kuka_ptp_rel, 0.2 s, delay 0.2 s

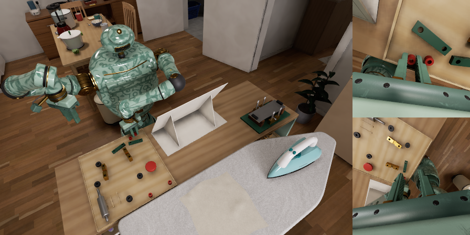R joints 160 57 -114 100 -111 141 37, 421 -326 328, 0 0 -100, -75 -66 0, 31. L joints 108 -7 -102 99 -116 94 88, 363 -100 20, 3 2 -100, 19 -98 -1, 17. Torso joints 239. Base. Camera 1139 -199 889, -63 30 -72, 49 87 -6

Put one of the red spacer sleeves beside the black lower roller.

R: PTP_REL {A1 -0.15, A2 -0.01, A3 0.15, A4 0.12, A5 0.08, A6 -0.10, A7 0.25}
L: PTP_REL {A1 4.08, A2 0.65, A3 3.38, A4 0.18, A5 3.19, A6 3.06, A7 -2.15}
L: GRIP(0.4)
